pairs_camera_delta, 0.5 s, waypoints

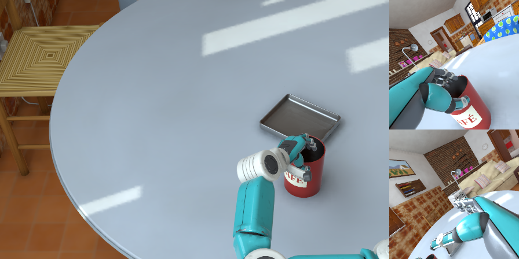R 538 -89 1047, -98 -12 13, 18 -78 60, 63, tips 10 -8 81, 14 69 82, 3 70 83, -8 70 80, -19 69 68. L 226 57 1194, 57 41 71, -29 91 -29, 33, tips 10 -12 82, 14 -54 83, 3 -56 82, -8 -56 80, -19 -57 72. Camera 1019, -7 -71 -70

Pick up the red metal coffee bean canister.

R: position x=+0 y=+0 z=+0 rotation rx=+0.1 ry=+0.0 rz=+0.0 | L: position x=+4 y=+19 z=+21 grip=+4 thumb thumb_x=-1 thumb_y=+5 thumb_z=+0 index index_x=+0 index_y=+0 index_z=+0 middle middle_x=+0 middle_y=+2 middle_z=+1 ring ring_x=+0 ring_y=+1 ring_z=+0 little little_x=+0 little_y=+1 little_z=+0
